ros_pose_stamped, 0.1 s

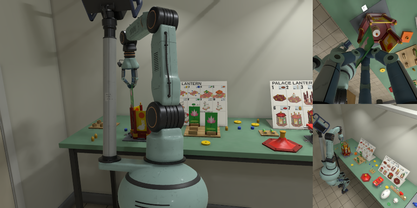R 300 254 1097, -1 0 -100, 52 -85 0, 0, tips 0 -9 147, 6 4 146, -5 4 146. Base. Camera -925 -195 1274, 95 24 -21, 24 -97 -4
pose: {position: {x: 0.3000, y: 0.2535, z: 1.0969}, orientation: {x: 0.962, y: 0.272, z: -0.004, w: 0.001}}
gripper: {position: 0.0000}
thumb: {thumb_x: 0.0000, thumb_y: -0.0090, thumb_z: 0.1466}
index: {index_x: 0.0058, index_y: 0.0043, index_z: 0.1460}
middle: {middle_x: -0.0053, middle_y: 0.0043, middle_z: 0.1463}
base: {forward: 0.0000, left: 0.0000, turn_left: 0.000}

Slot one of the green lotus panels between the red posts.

pose: {position: {x: 0.3000, y: 0.2535, z: 1.0909}, orientation: {x: 0.962, y: 0.272, z: -0.004, w: 0.001}}
gripper: {position: 0.0047}
thumb: {thumb_x: 0.0000, thumb_y: 0.0060, thumb_z: 0.1382}
index: {index_x: -0.0100, index_y: -0.0060, index_z: 0.1350}
middle: {middle_x: 0.0112, middle_y: -0.0069, middle_z: 0.1342}
